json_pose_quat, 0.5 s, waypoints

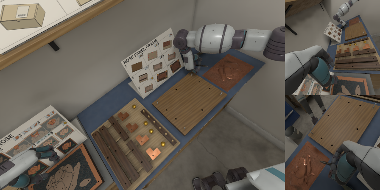R 754 -74 877, 9 -76 -64, -58 49 -66, 0, tips 25 45 133, 28 68 136, 9 56 79. L 320 771 1109, 0 0 -100, -82 57 0, 36, tips 21 -30 153, 30 -87 154, 6 -86 154. Base. Camera 186 352 1607, 54 1 -84, -24 -96 -16
{"right": {"position": [0.754, -0.074, 0.877], "rotation": [0.088, 0.293, -0.857, 0.414], "gripper": 0.000, "thumb": [0.025, 0.045, 0.133], "index": [0.028, 0.068, 0.136], "middle": [0.009, 0.056, 0.079]}, "left": {"position": [0.320, 0.771, 1.109], "rotation": [0.001, -0.466, 0.885, -0.001], "gripper": 0.036, "thumb": [0.021, -0.030, 0.153], "index": [0.030, -0.087, 0.154], "middle": [0.006, -0.086, 0.154]}, "base": [0.000, 0.000, 0.000]}

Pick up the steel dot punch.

{"right": {"position": [0.747, -0.081, 0.878], "rotation": [0.090, 0.556, -0.784, 0.260], "thumb": [0.026, 0.053, 0.130], "index": [0.029, 0.060, 0.131]}, "left": {"position": [0.319, 0.772, 1.109]}}
